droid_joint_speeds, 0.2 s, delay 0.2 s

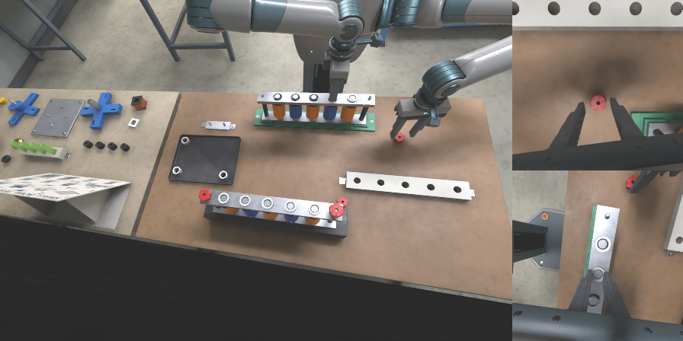R joints 128 14 -97 118 -56 77 7, 394 21 162, 0 0 -100, 100 2 0, 22. L joints 128 53 -123 130 -75 75 78, 457 275 44, 0 0 -100, 16 -99 0, 52. Torso joints 511. Base. Camera 964 -33 844, -36 -21 -91, -17 97 -16

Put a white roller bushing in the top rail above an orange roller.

[-0.04, 0.31, -0.03, -0.06, -0.03, 0.20, -0.31, 0.83, 0.00, -0.01, 0.00, 0.00, 0.00, 0.00, 0.00, 0.59, 0.000, 0.000, 0.000, 0.00]
